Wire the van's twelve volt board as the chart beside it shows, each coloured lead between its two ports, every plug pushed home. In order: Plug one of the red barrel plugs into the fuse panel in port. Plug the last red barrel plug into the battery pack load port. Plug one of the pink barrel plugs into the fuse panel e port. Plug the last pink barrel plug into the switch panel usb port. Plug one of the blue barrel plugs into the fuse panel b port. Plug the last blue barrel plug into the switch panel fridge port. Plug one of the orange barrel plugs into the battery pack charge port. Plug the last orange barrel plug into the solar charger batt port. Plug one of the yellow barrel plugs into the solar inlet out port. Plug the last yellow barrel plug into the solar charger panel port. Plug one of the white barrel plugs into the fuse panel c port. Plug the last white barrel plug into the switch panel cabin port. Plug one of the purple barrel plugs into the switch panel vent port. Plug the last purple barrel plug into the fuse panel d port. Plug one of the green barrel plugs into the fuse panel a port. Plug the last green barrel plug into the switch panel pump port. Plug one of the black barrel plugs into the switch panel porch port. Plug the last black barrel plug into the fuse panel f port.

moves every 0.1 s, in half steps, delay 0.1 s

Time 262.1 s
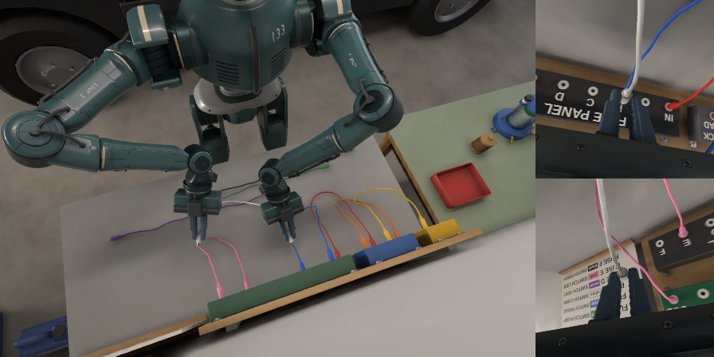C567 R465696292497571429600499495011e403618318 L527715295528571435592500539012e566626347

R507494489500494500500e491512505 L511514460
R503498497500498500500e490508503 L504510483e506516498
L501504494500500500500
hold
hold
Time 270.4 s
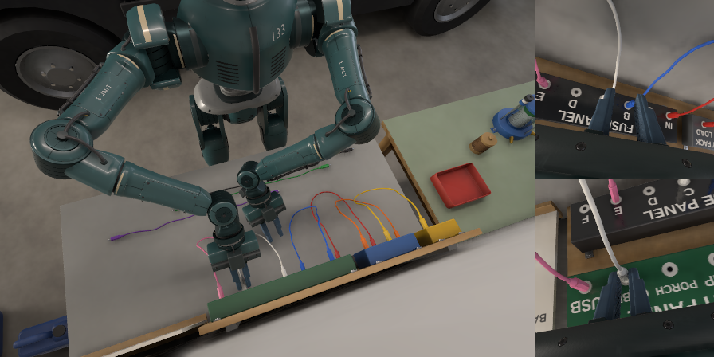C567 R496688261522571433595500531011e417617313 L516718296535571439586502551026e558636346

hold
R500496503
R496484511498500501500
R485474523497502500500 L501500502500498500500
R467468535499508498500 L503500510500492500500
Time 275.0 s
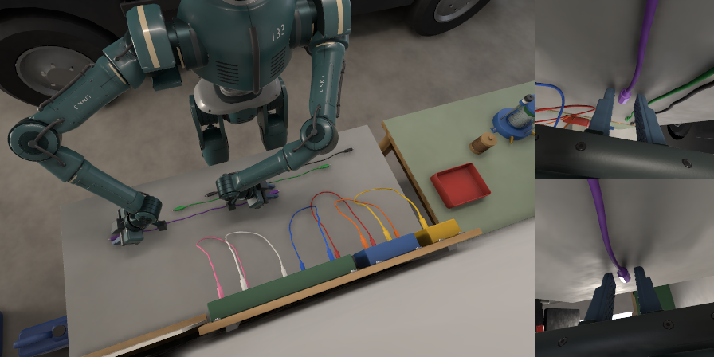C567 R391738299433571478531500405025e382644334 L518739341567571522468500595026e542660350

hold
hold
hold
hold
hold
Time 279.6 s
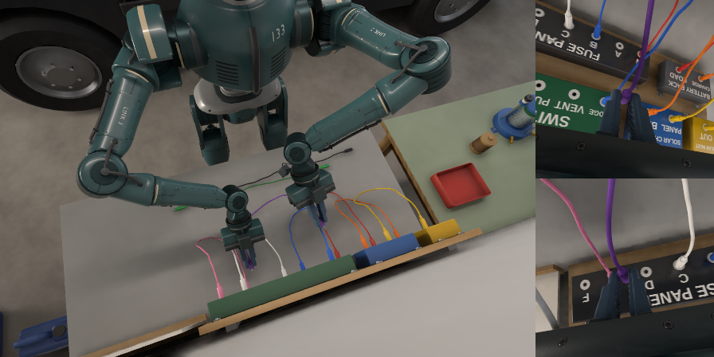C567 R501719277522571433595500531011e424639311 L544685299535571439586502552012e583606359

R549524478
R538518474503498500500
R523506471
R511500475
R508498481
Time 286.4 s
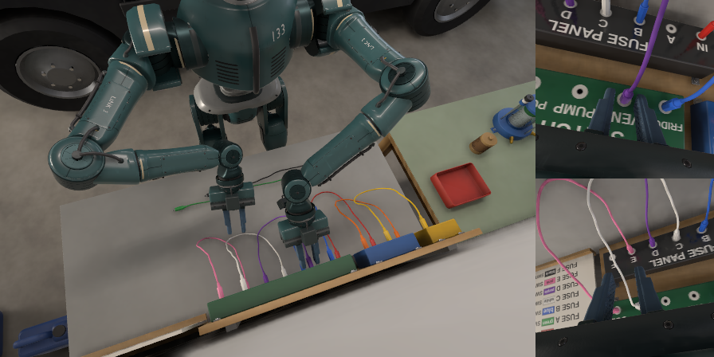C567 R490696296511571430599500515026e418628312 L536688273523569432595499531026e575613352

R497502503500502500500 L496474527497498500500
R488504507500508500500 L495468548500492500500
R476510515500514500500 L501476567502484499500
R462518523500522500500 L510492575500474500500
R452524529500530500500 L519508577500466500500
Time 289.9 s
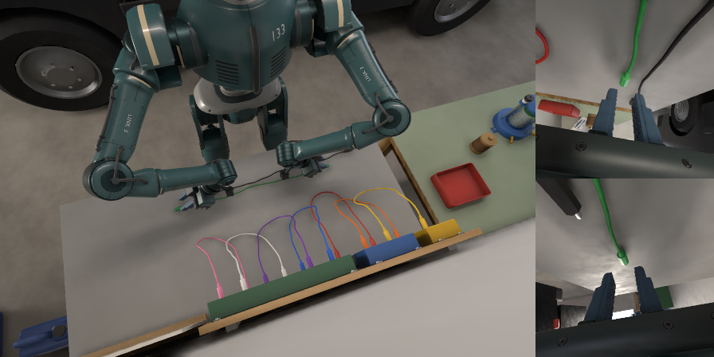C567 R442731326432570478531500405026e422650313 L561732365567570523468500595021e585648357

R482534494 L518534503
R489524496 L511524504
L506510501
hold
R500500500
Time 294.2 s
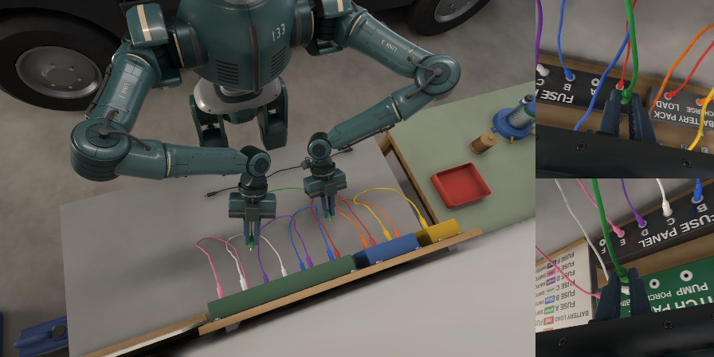C567 R500688287499571429600501500011e435613311 L556707310523570433595500531012e601625367

L486536442e470530473
L484524461
L490512482
hold
hold
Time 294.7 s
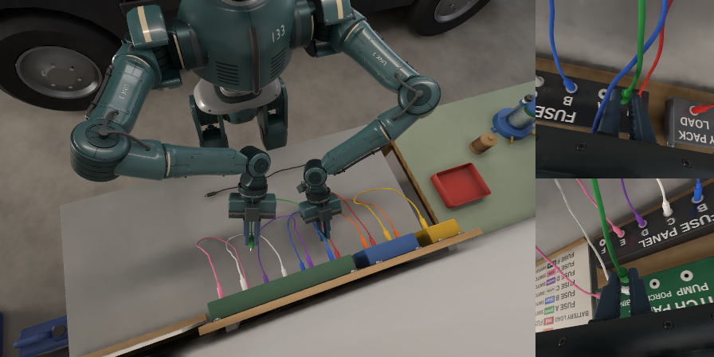C567 R500688287500571429600501500011e435613311 L554717295523571433595500532012e595633361

hold
hold
L493508488
L484516471499502498500
L479522455497502500500
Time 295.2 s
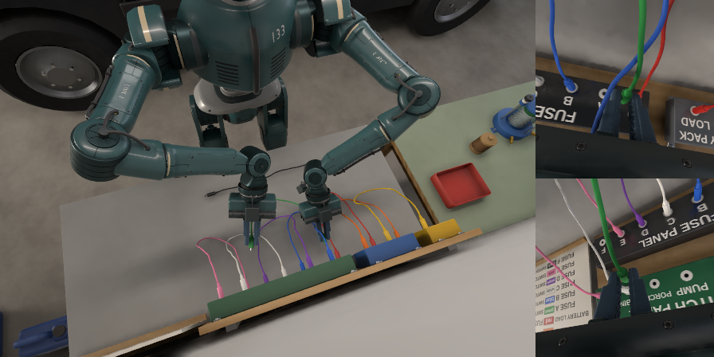C567 R500688287499571429600501500011e435613311 L553718294522571433595500532012e594634361

L480522447496500498500
L489514452497500500500
L500506462
L507502474
L506500479
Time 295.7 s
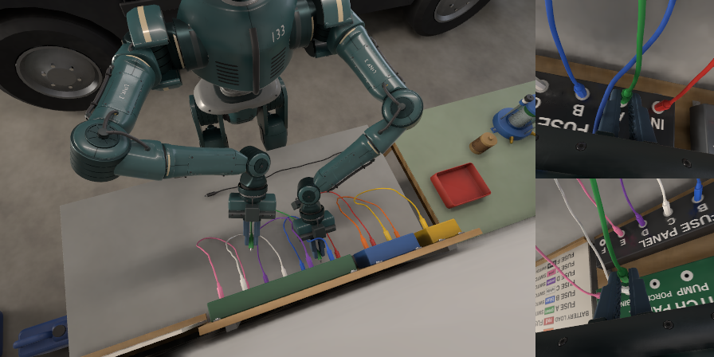C567 R500688287499571429600501500011e435613311 L550722283523569431595500531012e586638356

L511496473497500500500
L515492465
L515488467
L512490474
L507494486
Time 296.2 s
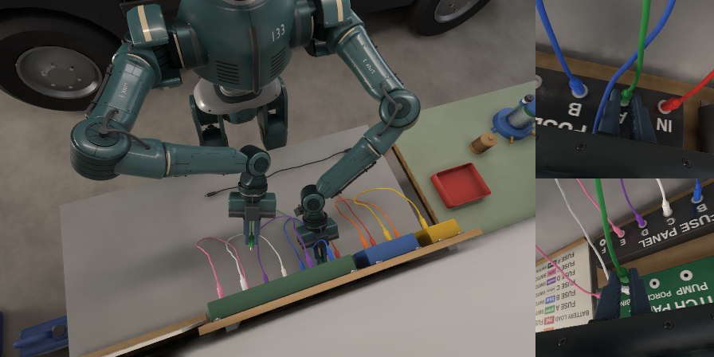C567 R500687287499571429600501500011e435613311 L551723279522570432595500531012e585639355

L502496493495500497500
L501498494
hold
hold
hold
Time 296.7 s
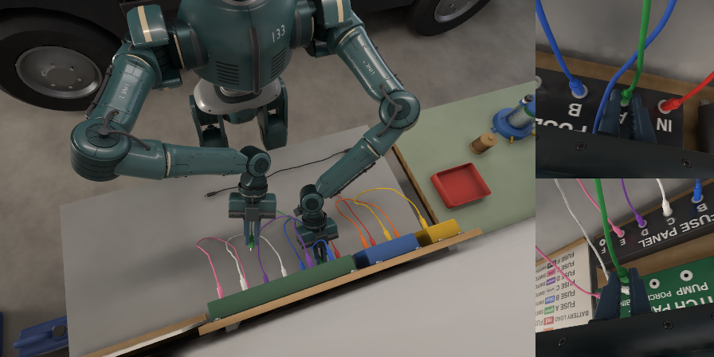C567 R500688287499571429600501500011e435613311 L551723279523569431595500531012e585639355

L500500500500500500500
hold
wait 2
L500500500500500500514
hold
hold
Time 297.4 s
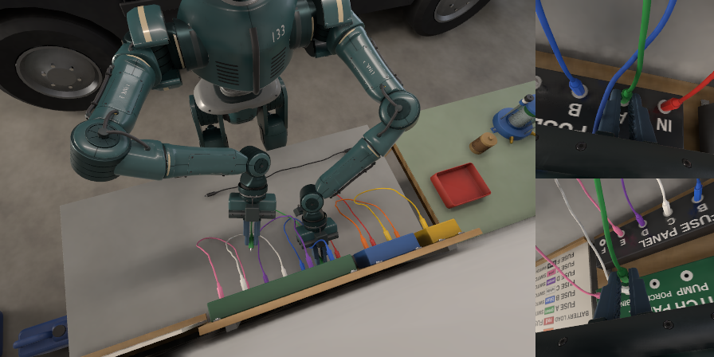C567 R500688287499571429600501500011e435613311 L551723279523569431595500531014e585639355

hold
L500496503
L496486511
L491472523
L486454543
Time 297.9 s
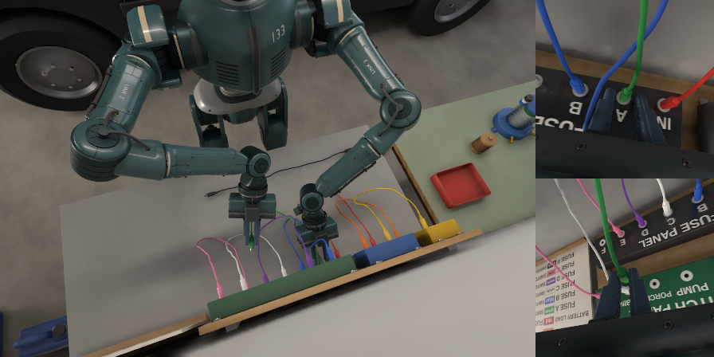C567 R500688287499571429600501500011e435613311 L551722279523569431595500531026e586638356

L481440559
L477432570
L477430573
R502498499500498500500 L477432573500498500500
R507494499500494500500 L482440572502494499500
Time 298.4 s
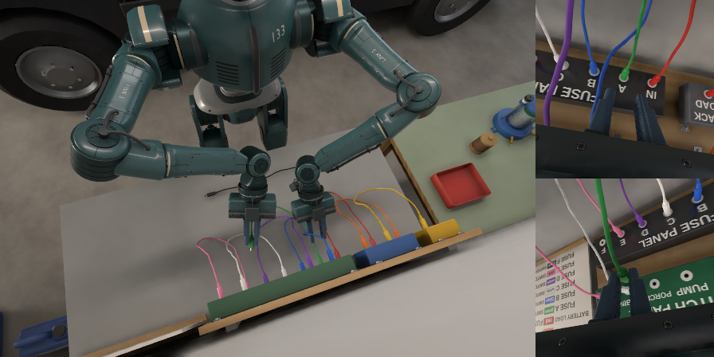C567 R500688287499571429600501500011e435613311 L546706295522569431595500531026e592628359

R514486499500486500500 L489452569502490499500
R523478499500478500500 L499470565503484500500
R532470497499470498500 L513486560503478500500
R537472495500468497500 L520496553503476500500
R535484486502472499500 L521502545503478500500
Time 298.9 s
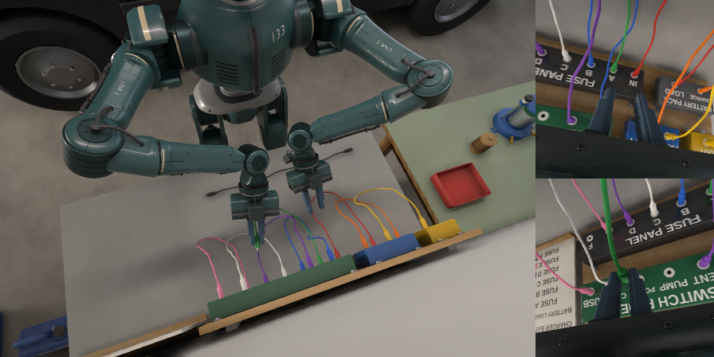C567 R504683286510571430599500515011e433610312 L544695312529570435591500541026e594622362

R530496480500478500500 L518504532500484500500
R521504478500488500500 L511502517500492500500
R510508484500494500500 L505500506500496500500
R504506492
L498500501
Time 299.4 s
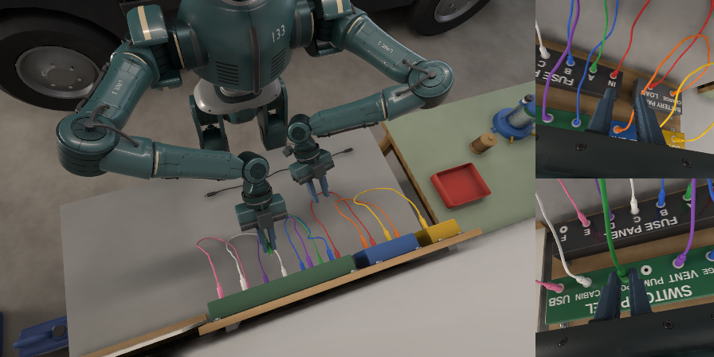C567 R511682282522571433595500531011e431610312 L548695319536571439586500552026e595623362

hold
R500500500
hold
R506502498
R518510493
R533518486
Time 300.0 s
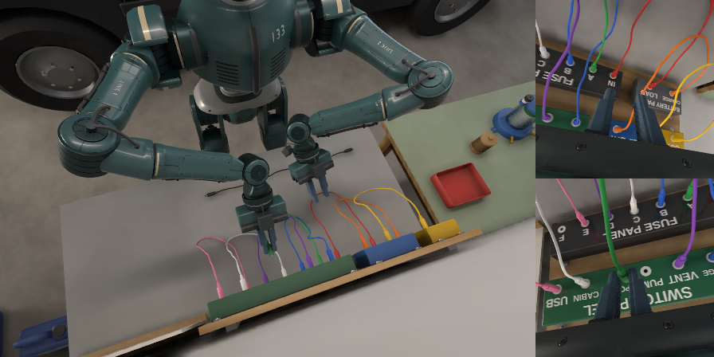C567 R512683281522571433595500531011e432611312 L548695320537571440585500552026e595623362

R546526478499500498500
R548524471
R534516469
R520506474
R509500480 L500500500
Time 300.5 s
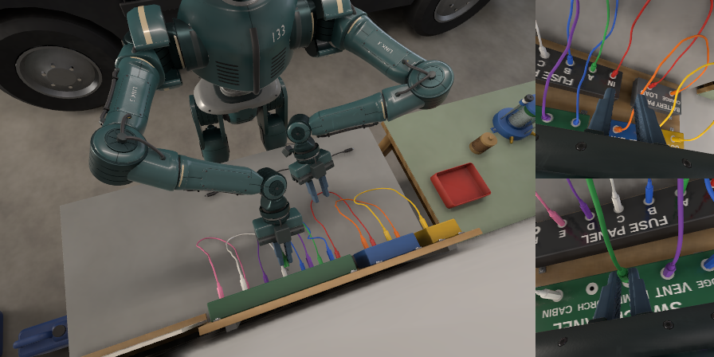C567 R522688275522570433595500531011e441616311 L548696320537571440585500552026e595623362

R506498479497500500500
R507496468
R508494462
R506494466496500498500
R503496479
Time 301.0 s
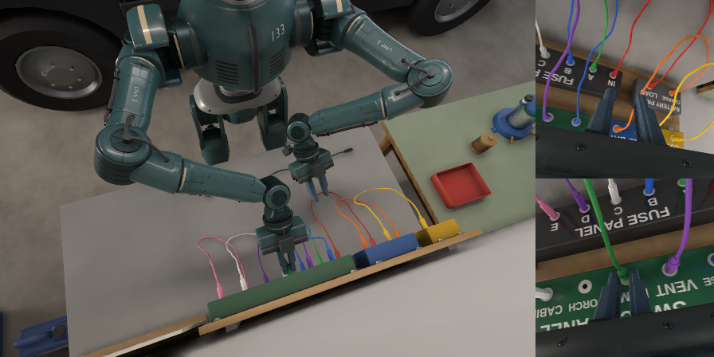C567 R523688270522571434595500532012e443617311 L548695320537571439585500552026e595623362

R501498489496502498500
R502500496
hold
R502500496
hold
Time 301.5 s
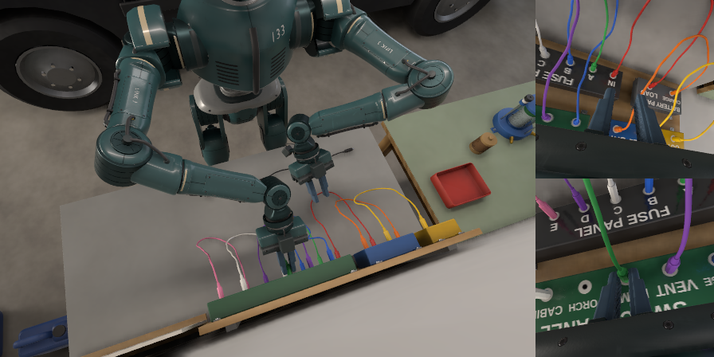C567 R523688270522570432595500531011e443617311 L548695320537571439585500552026e595623362

hold
hold
R500500500500500500500
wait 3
R502500499500500500514
hold
hold
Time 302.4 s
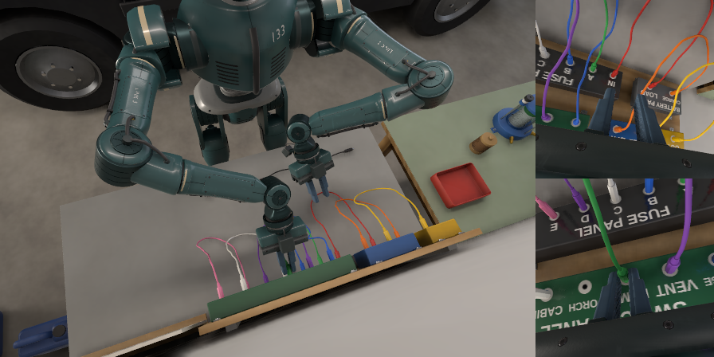C567 R523688270522570432595500531012e443617311 L548696320537571440585500552026e595623362

hold
R498498504
R496488511
R489476522 L501502502
R479468538499506498500 L505504509500494500500
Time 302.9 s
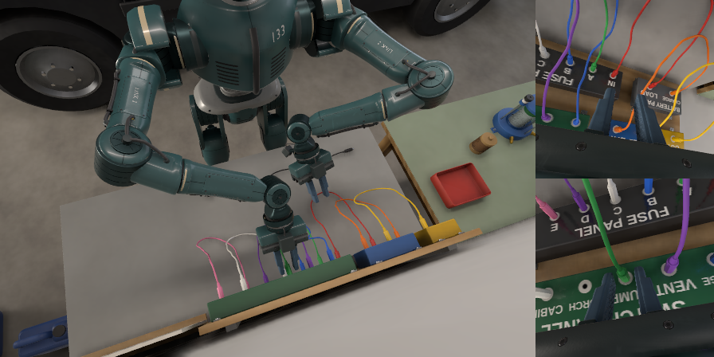C567 R523688271522570433595500531025e443616311 L548696320537571440585500552026e595623362

R468470549500514500500 L512510518500488500500
R458484553500526500500 L520516530500480500500
R450502549500534500500 L526522541500472500500
R448516548500538503500 L530526546498468501500
R446524547501540502500 L532528549498466501500
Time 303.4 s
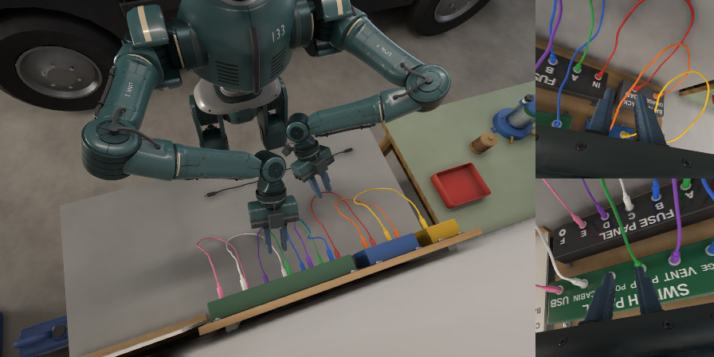C567 R514682283511570429599499515025e440612312 L552699325544571445578500563026e595627362

R447528549501542502500 L535528552498466501500
R448530550501542502500 L533526553500466500500
R449532552500540500500 L533526556500466500500e501526504
R451534553500540500500 L533526556500466500500e503514503
R452536552501540502500 L534524557499466498500e504514505
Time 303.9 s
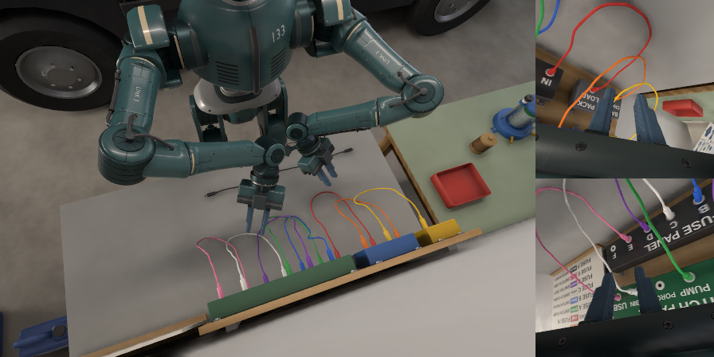C567 R501689296486570430598500479025e445617311 L561706339558571461555502584026e597635363

R454538554501540502500e528530500 L534524557500466500500
R455538555501540502500e533516502 L533524559500466500500e513522513
R456538557500542500500e539502507 L531522560500466500500e508510509
R458538556500542500500e536506506 L528520560502466499500e510510510
R460538556500540500500e527522504 L526518557502466499500
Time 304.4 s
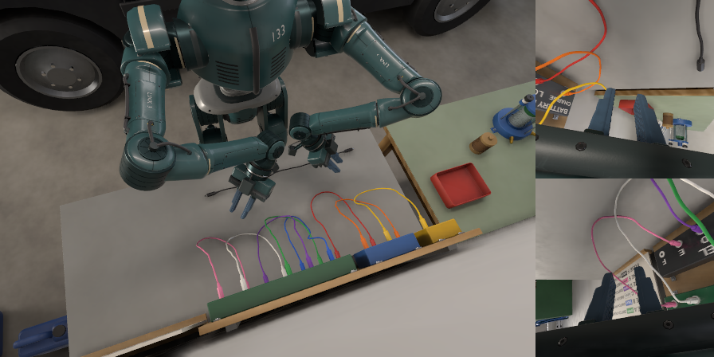C567 R489698309464570439586500449025e453622311 L569712353567571478529502596026e599639366

R463540559500540500500e527520504 L526518557500466500500
R464540560500540500500e524522504 L523516556500466500500
R467542564500540500500 L521516558503466500500
R468542562503540500500 L519514554503466500500
R470544561502540499500 L519514554500466500500
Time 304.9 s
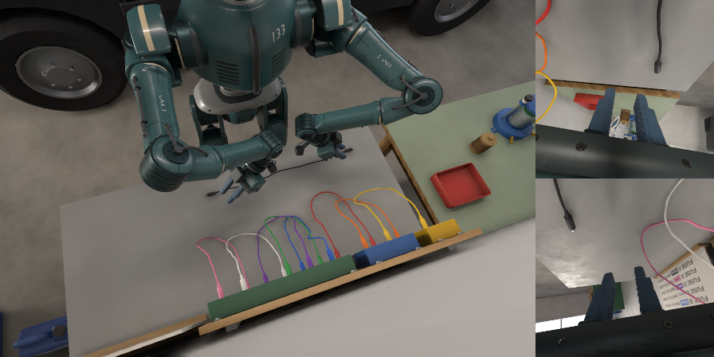C567 R479709326443570458559499419025e459629312 L576717370571571502496501600026e604644372

R470548558500536500500 L518518550500468500500
R471556547500530500500 L520532543501474502500
R473560533502522499500 L523542531501482502500
R477552513502512499500 L521542519500490500500
R484540503 L513536510
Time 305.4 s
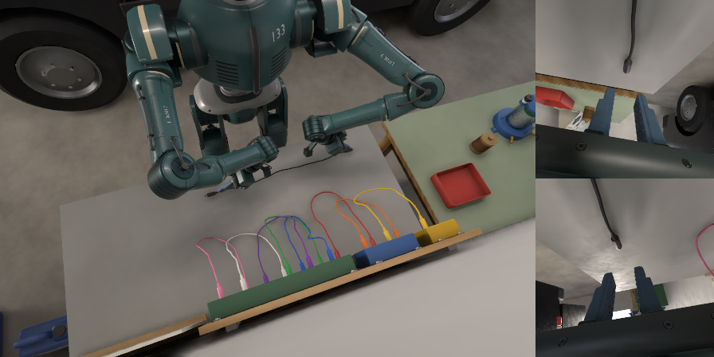C567 R471723339433571477533500405025e458642313 L582724381567571520471500596026e610648381

R493520498500500500500 L505520503
L503506500
R500500500
L500500500
R499504498 L502502499
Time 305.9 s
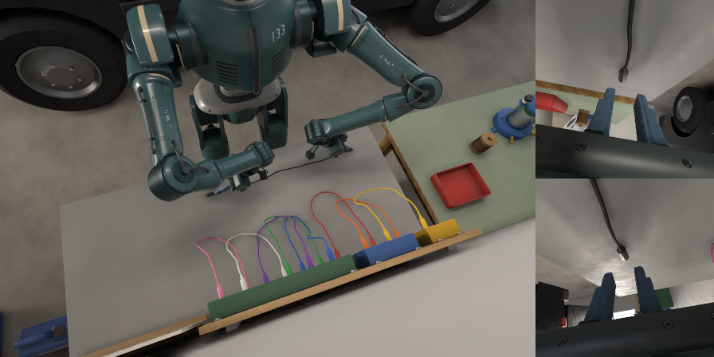C567 R469728339433571478531500405025e458646313 L584729383567571522469500595026e610650382

R493514498500498500500 L507512499500496500500
R486526496500496500500 L516526500500494500500
R479538494500494500500 L523538502500494500500
R477542491 L524542504501494502500
R482534494500498500500 L518534503
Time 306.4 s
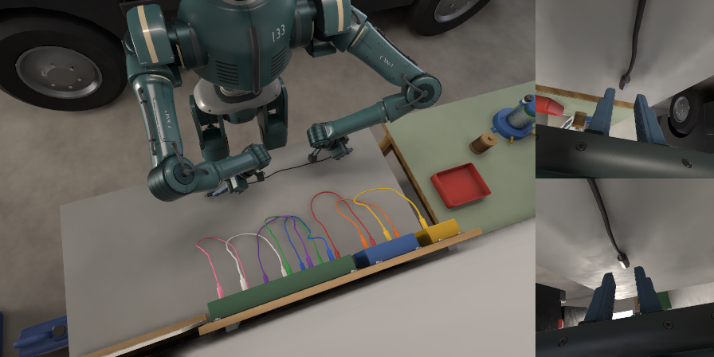C567 R466733339433571476534500406025e457648313 L587734383566571524466500594026e611652383

R489524496 L510522502500498500500
L504510502
hold
hold
R500502500500500500475 L502504499500500500475
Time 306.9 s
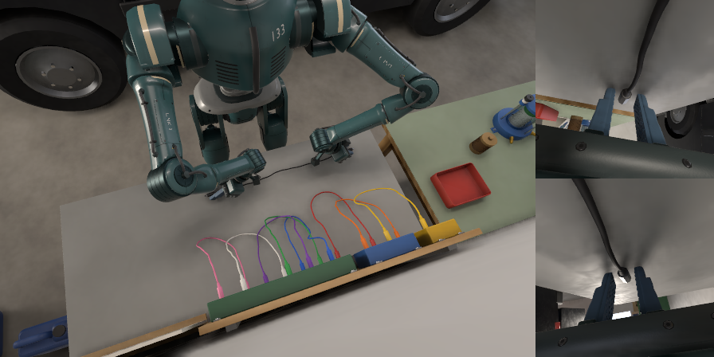C567 R463738338433571476534500406025e456651314 L589739383566571525464500593026e611653384

hold
L501504502
hold
hold
hold
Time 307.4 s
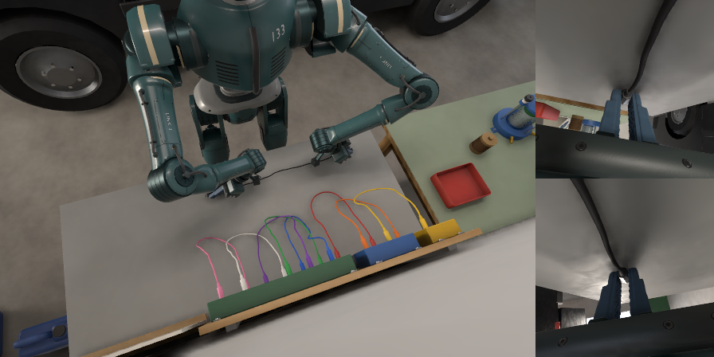C567 R463738337433570475534500406011e456651314 L589739383567571525464501593011e611653384

R500500500 L498500504
R503488500500498500500 L494490502
R507474499502496499500 L489476493501504502500
R509462492503488500500 L481462480500508500500
R510458481504482502500 L473456468500514500500
R507462471503472503500 L467460457500520500500
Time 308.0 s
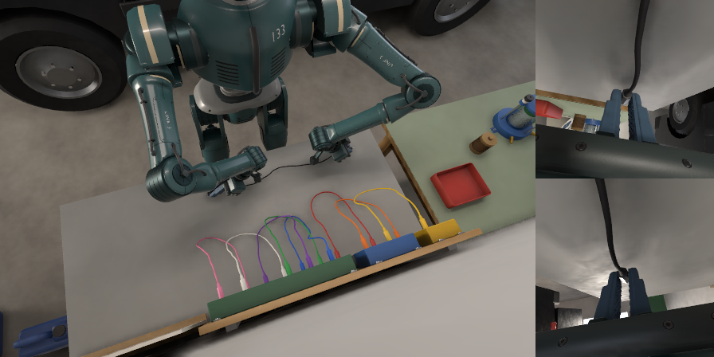C567 R465734337435571474538501408011e456648313 L587734381566571523467500594011e611652383

R505466465505466503500 L465466448502524499500
R504472461505464503500 L464472444502526499500
R505474459504464505500 L464472444500528500500
R504474461504464505500 L463472445500528500500
R504472461504462505500 L463472445500528500500
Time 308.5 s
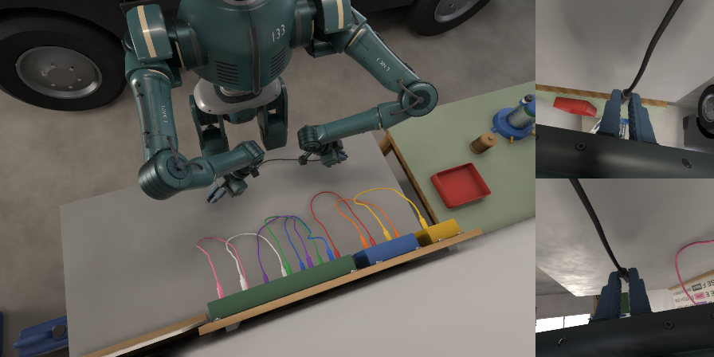C567 R466725328443570458563506423011e456637311 L578725368570571509488499599011e604648373

R505472459504462505500 L463472442500528500500
R505472459504464505500 L464474444500526500500
R505472462504464505500e476464496 L463474445500526500500
R505472462504462505500e462474495 L461474444500528500500
R505472462502464506500e454482494 L461474444500528500500
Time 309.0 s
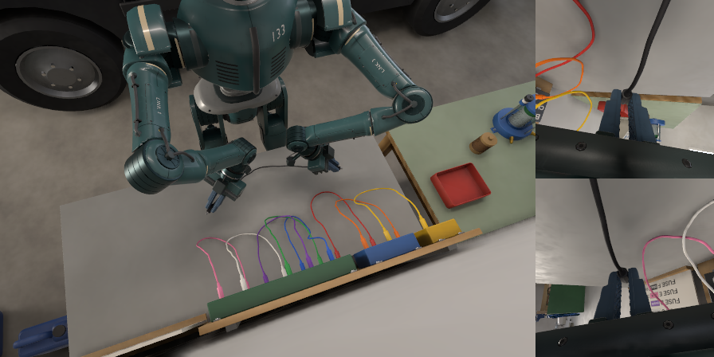C567 R468717317457570444585511449010e452626311 L568718354570571492513499599011e596643363

R505472459502464506500e451482497 L461474444500526500500
R507472461501462507500e448480496 L461472444500526500500
R507472461499462506500e448480499 L460472442500528500500
R505472462499464506500e440478500 L461474444500528500500
R505472462501464507500e439480504 L461474444498528501500
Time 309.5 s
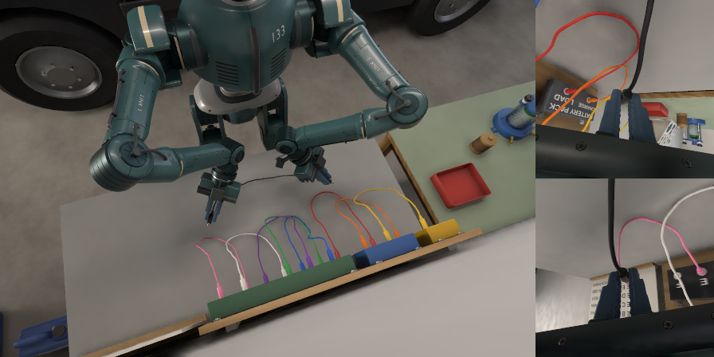C567 R469711308472570434596517477011e439621310 L558711340567571476534499594011e588637357

R506472464501462507500e434484508 L460472442498528501500
R508472462499462506500e434482511 L461472444500528500500
R508472462499462506500e429484514 L460472445500528500500
R507478461499464506500e430488516 L461474446500526500500
R509492454498470504500e442504514 L468478454500522500500
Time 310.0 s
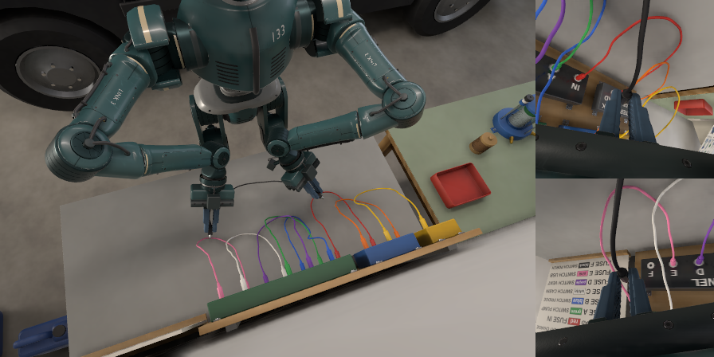C567 R471703297494569428596523514011e422616312 L547703324557571459559499581011e582630353

R514508445498478504500e455524508 L476484465500518500500
R519532432500486503500e470550501 L486490480
R517548424e476572499 L494496492500504500500
R507554424e480576501 L499500498
R498552429e490554500
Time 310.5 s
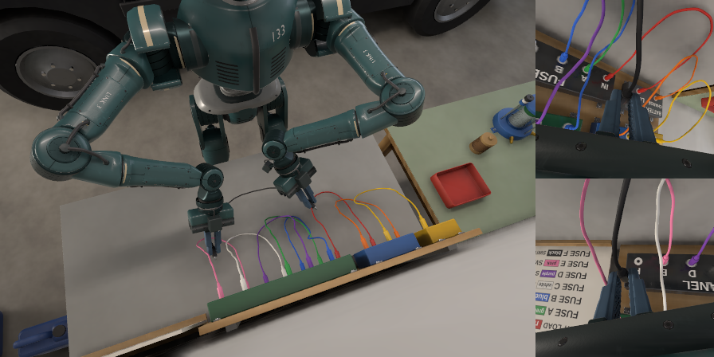C567 R475707282504568427592526530011e412625314 L541699316552571451569499572011e580626352

R494538445 Le500494500
R492524465
R494510484
hold
hold
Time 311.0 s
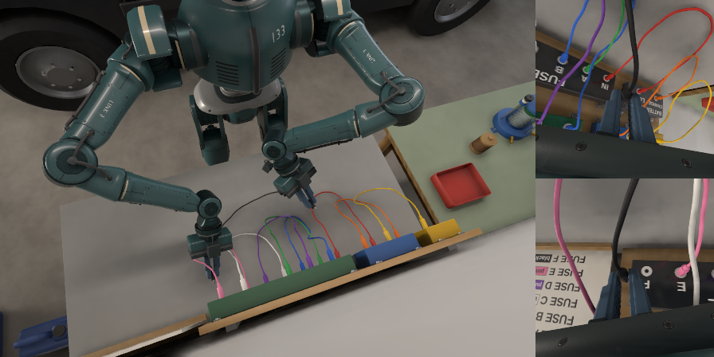C567 R473716269505568427592526530011e411633314 L541699316552571451569499572011e579625352

hold
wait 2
R513510494
R525520487499500498500
R538530480
R542532476499498498500
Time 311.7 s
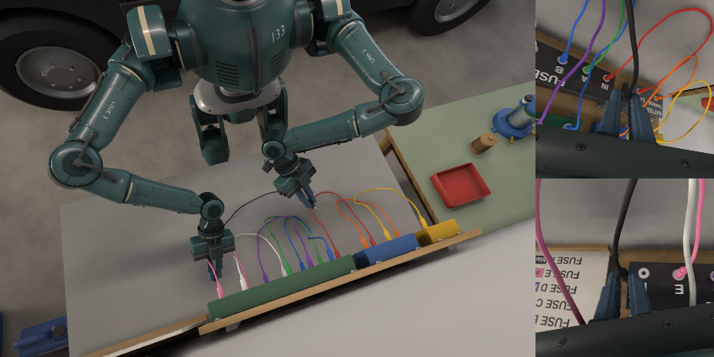C567 R475717268504568427592526530011e414634313 L541699316552571451569499572011e579625352

R534524472
R520510471
R511502475
R508500481
R508494472497500500500
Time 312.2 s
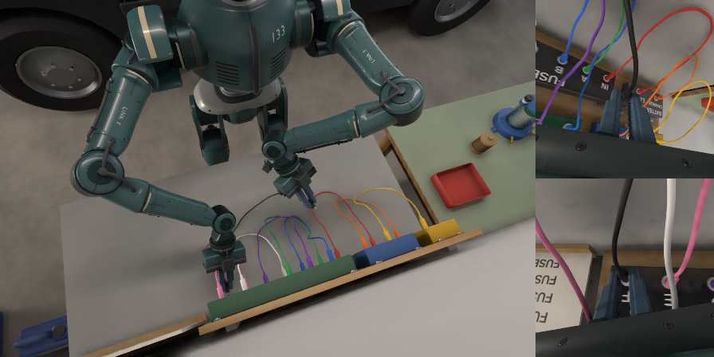C567 R483723261506568427592525530011e422638311 L541699316552571452569499572011e579625352

R511490463
R509490467
hold
R503494487
R500498497496500498500
